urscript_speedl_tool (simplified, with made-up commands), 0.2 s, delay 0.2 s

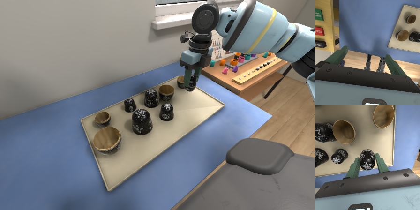R 134 279 414, 0 100 0, 78 0 63, 44. L -327 71 8, 0 100 0, 83 0 56, 110. Base. Head -34 45. Camera 396, 0 71 71, 100 0 0

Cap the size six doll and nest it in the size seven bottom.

right: speedl(in_tool([0.073, -0.219, 0.001, 0.00, 0.00, 0.00]), a=5)
right: rq_move(179)
left: speedl(in_tool([0.000, 0.000, 0.000, 0.00, 0.00, 0.00]), a=5)
left: rq_move(0)
set_base([0.000, 0.000, 0.00])
set_head([0.00, 0.00])
